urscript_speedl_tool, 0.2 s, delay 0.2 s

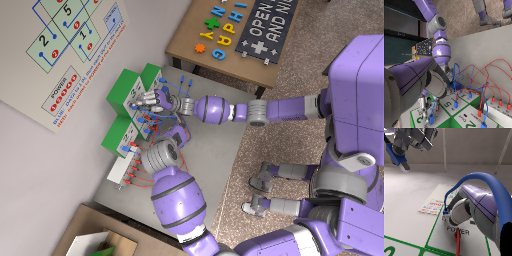R -202 721 358, -96 -12 -23, 12 -99 1, 0, tips 17 38 124, 16 58 126, 7 45 63, -10 43 56. L -94 735 240, -51 80 32, -78 -27 -56, 3, tips 15 -35 124, 16 -59 126, 6 -45 63, -10 -44 55. Base. Camera 1094, -1 93 36, 100 1 0

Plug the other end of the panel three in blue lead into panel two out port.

speedl(in_tool([0.001, 0.003, 0.009, 0.08, -0.02, 0.07]), a=5) # right
rq_move(255) # right
set_thumb([0.000, 0.000, 0.000]) # right
set_index([0.002, -0.006, -0.002]) # right
set_middle([0.000, 0.000, 0.000]) # right
set_ring([0.000, 0.000, 0.000]) # right
speedl(in_tool([0.000, 0.000, 0.000, 0.00, 0.00, 0.00]), a=5) # left
rq_move(255) # left
set_thumb([0.000, 0.000, 0.000]) # left
set_index([0.000, 0.000, 0.000]) # left
set_middle([0.000, 0.000, 0.000]) # left
set_ring([0.000, 0.000, 0.000]) # left
set_base([0.000, 0.000, 0.00])
